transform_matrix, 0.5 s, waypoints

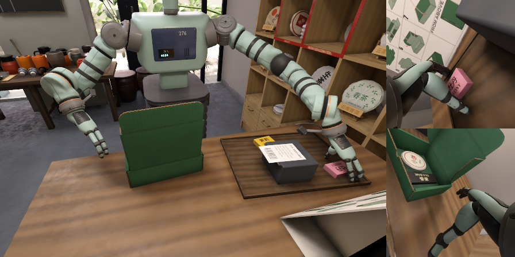R 447 -318 961, 0 0 -100, 87 50 0, 81, tips 13 -31 88, 18 111 89, 3 111 91. L 652 422 887, -1 31 -95, -100 -3 0, 81, tips 12 11 103, 18 -87 105, 4 -88 105. Base. Camera 980 -140 1336, -81 20 -55, 24 97 0
right matrix: -0.501 0.865 0.001 0.447 0.865 0.501 -0.001 -0.318 -0.002 0.000 -1.000 0.961; gripper: 0.081; thumb: 0.013 -0.031 0.088; index: 0.018 0.111 0.089; middle: 0.003 0.111 0.091
left matrix: 0.030 -0.999 -0.012 0.652 -0.950 -0.032 0.312 0.422 -0.312 0.002 -0.950 0.887; gripper: 0.081; thumb: 0.012 0.011 0.103; index: 0.018 -0.087 0.105; middle: 0.004 -0.088 0.105
base: 0.000 0.000 0.000

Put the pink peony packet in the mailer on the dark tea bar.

right matrix: -0.501 0.866 0.001 0.447 0.866 0.501 0.003 -0.319 0.001 0.003 -1.000 0.960; index: 0.019 0.111 0.089
left matrix: 0.028 -1.000 -0.010 0.651 -0.950 -0.029 0.312 0.422 -0.312 0.001 -0.950 0.884; gripper: 0.068; thumb: 0.012 0.001 0.104; index: 0.018 -0.079 0.105; middle: 0.004 -0.079 0.105
